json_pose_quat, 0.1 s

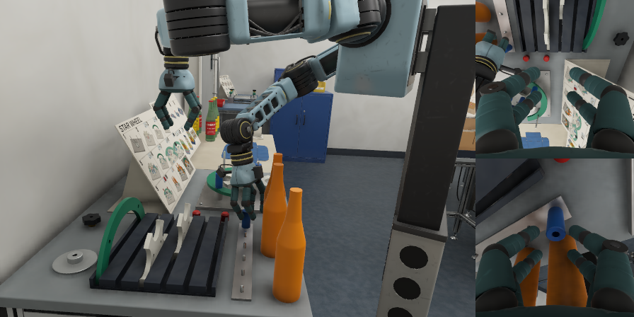R 286 147 35, -26 1 -96, -5 -100 0, 36, tips 18 -26 131, 19 25 131, -19 26 131, -19 -26 131. L 464 236 267, -1 -2 -100, 89 45 -2, 36, tips 18 26 131, 19 -26 131, -19 -26 131, -19 25 131. Base. Camera -78 879 426, 47 -83 -29, -86 -50 4
{"right": {"position": [0.286, 0.147, 0.035], "rotation": [0.003, -0.991, 0.024, 0.133], "gripper": 0.036, "thumb": [0.018, -0.026, 0.131], "index": [0.019, 0.025, 0.131], "middle": [-0.019, 0.026, 0.131], "ring": [-0.019, -0.026, 0.131]}, "left": {"position": [0.464, 0.236, 0.267], "rotation": [0.003, 0.523, 0.852, -0.012], "gripper": 0.036, "thumb": [0.018, 0.026, 0.131], "index": [0.019, -0.026, 0.131], "middle": [-0.019, -0.026, 0.131], "ring": [-0.019, 0.025, 0.131]}, "base": [0.000, 0.000, 0.000]}

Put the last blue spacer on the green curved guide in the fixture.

{"right": {"position": [0.285, 0.147, 0.034], "gripper": 0.030, "thumb": [0.018, -0.021, 0.131], "index": [0.019, 0.020, 0.131], "middle": [-0.019, 0.021, 0.131], "ring": [-0.019, -0.021, 0.131]}, "left": {"ring": [-0.019, 0.025, 0.130]}}
